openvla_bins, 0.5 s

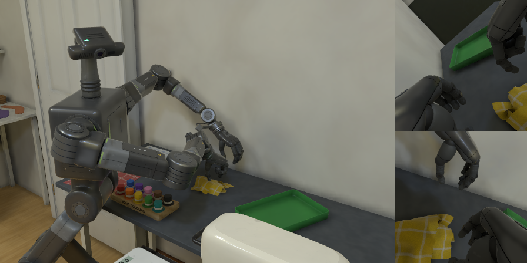R 72 189 1633, -6 89 44, 87 -17 46, 22, tips 15 21 124, 15 72 125, 6 44 74, -10 40 66, -22 39 60. L 146 129 1750, 12 96 26, -77 -7 63, 36, tips 14 -21 124, 21 -72 125, 4 -72 125, -13 -73 121, -28 -75 110. Base. Camera 831, 0 -94 -35

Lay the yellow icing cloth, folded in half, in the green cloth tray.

128 128 128 128 128 128 255 129 102 127 131 154 127 127 172 169 126 174 174 122 171 165 128 128 128 128 128 128 98 128 128 128 128 128 128 128 128 128 128 128 128 128 128 128 128 128 128
